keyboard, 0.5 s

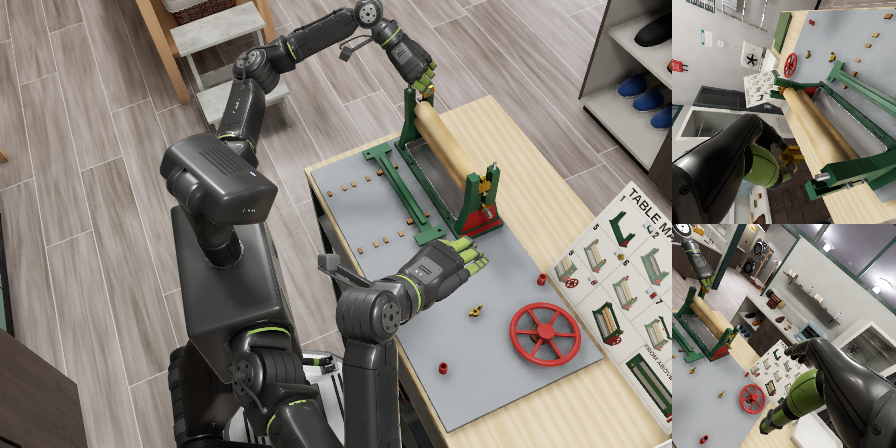R 71 836 457, 24 94 24, 66 -34 67, 96, tips 15 -12 123, 21 106 124, 4 106 125, -13 107 122, -28 104 102. L 103 1037 1090, 50 85 19, -37 1 93, 9, tips 15 -30 124, 15 -64 126, 7 -45 63, -10 -43 56, -22 -42 51. Base. Camera 1310, -9 82 56, 99 11 0

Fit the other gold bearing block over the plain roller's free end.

R> w1 L> a15 f10 w39 q1 l1 x9
